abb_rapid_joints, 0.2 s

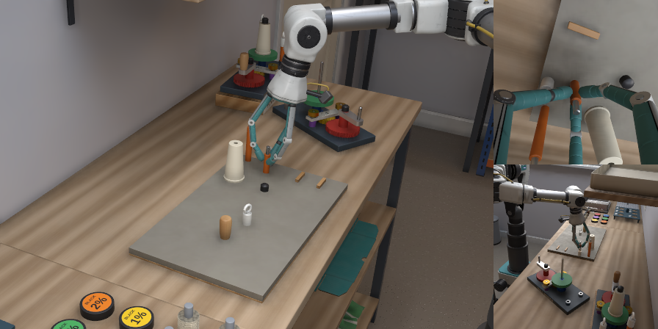R joints 93 62 -95 95 -90 73 133, 572 -276 54, 16 13 -98, 17 97 15, 9, tips 0 -11 198, 9 5 199, -10 6 199. Torso joints 316. Base. Camera 60 949 746, 37 -80 -47, -89 -44 6
MoveAbsJ [92.8,62.4,-95.2,95.4,-90.1,72.7,133.3], vmax, fine, tool0;
g_MoveTo 9.3;
Set_thumb [0.0,-11.3,198.3];
Set_index [9.0,5.4,198.8];
Set_middle [-9.7,5.7,198.5];
Set_torso [315.9];
Set_base [0.0,0.0,0.0];

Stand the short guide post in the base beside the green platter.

MoveAbsJ [95.0,62.7,-94.0,95.9,-88.8,75.7,133.5], vmax, fine, tool0;
g_MoveTo 0.0;
Set_thumb [0.0,-1.3,195.3];
Set_index [-3.1,-2.1,194.0];
Set_middle [3.3,-1.3,193.5];
